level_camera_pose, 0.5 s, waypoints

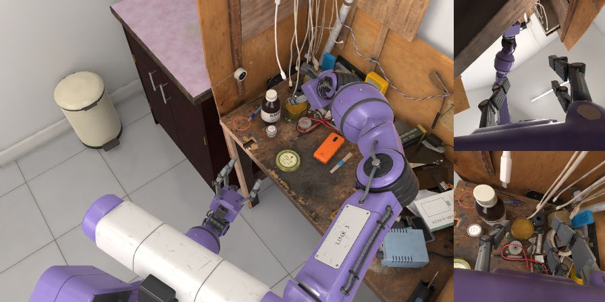R 183 991 860, -25 76 59, 84 -13 52, 83. L -16 1070 613, 38 -89 25, -82 -20 54, 88. Camera 1107, -5 83 55, 100 6 0
R546748465475576559584487552083 L496767403538411525418480554088

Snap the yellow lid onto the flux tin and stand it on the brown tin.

R542767469477579557584487552083 L496768403538411525418480554088
